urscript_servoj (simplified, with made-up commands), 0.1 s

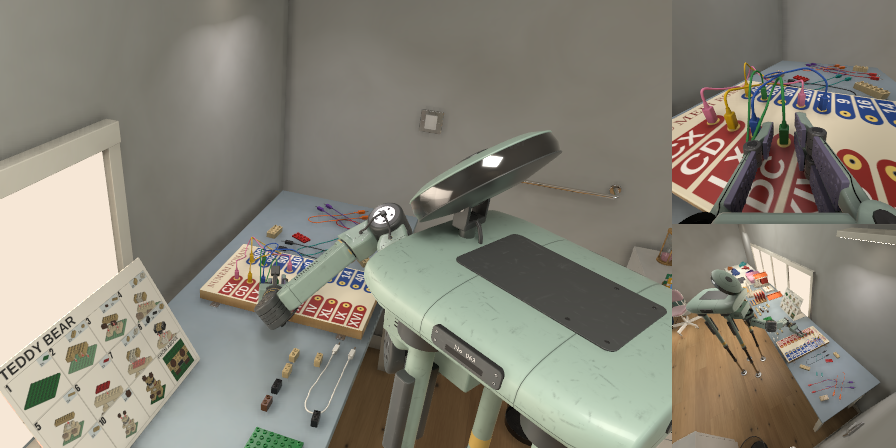R joints 39 108 -117 126 -150 103 130, 781 -30 841, 78 -55 -30, -58 -81 0, 26. Torso joints 595. Base. Camera -331 706 1749, 67 -57 -47, -62 -79 7
servoj([0.6754, 1.8766, -2.0424, 2.1936, -2.6165, 1.7968, 2.2669])
rq_move(199)
set_torso([0.595])
set_base([0.000, 0.000, 0.0000])

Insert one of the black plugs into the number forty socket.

servoj([0.6786, 1.8829, -2.0226, 2.2070, -2.5980, 1.8043, 2.2640])
set_base([0.000, 0.000, -0.0001])
